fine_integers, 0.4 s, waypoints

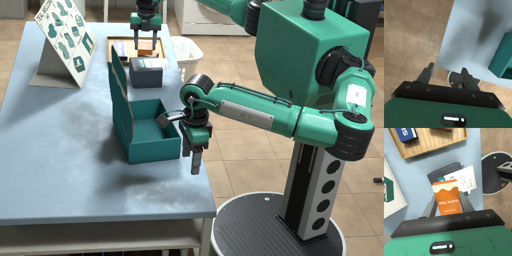R 452 -417 147, -1 0 -100, -92 40 0, 53. L 618 281 144, 0 0 -100, -18 -98 0, 70. Camera 1211 1299 993, -42 -73 -54, -89 45 8
45210,-41715,14691,17156,-26252,-30,5298,61834,28077,14353,-31288,2773,-25,7005

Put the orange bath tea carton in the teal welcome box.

50158,-28243,13684,18638,-25299,-95,4339,61828,28134,14335,-31300,2775,-34,7005
